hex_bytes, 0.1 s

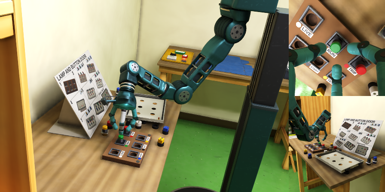R -36 613 1005, -5 99 -15, 2 15 99, 40, tips 0 -28 152, 25 14 152, -25 14 153. Base. Camera 696, 4 42 91, 100 -9 0

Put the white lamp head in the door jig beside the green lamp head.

7ED8EB7AE83D8CD846B9B800800800800800800800800800800800800
